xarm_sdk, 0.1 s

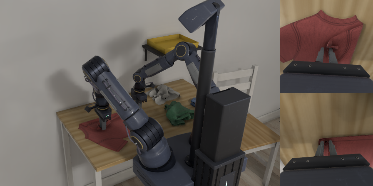R 551 -43 24, 7 0 -100, -100 -1 -7, 16. L 477 221 25, 7 0 -100, 100 1 7, 16. Base. Camera -842 782 985, 76 -45 -47, -51 -86 2
right.set_servo_cartesian([550.8, -42.9, 24.4, -175.9, 0.1, -89.4])
right.set_gripper_position(127)
left.set_servo_cartesian([477.1, 221.3, 25.3, 175.8, 0.0, 90.5])
left.set_gripper_position(123)
base.move(0.0, 0.0, 0.0)

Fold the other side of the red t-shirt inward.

right.set_servo_cartesian([536.7, -43.1, 24.7, -177.1, 0.1, -89.4])
left.set_servo_cartesian([463.9, 221.5, 25.5, 177.6, -0.2, 90.5])
base.move(0.1, 0.0, 0.0)
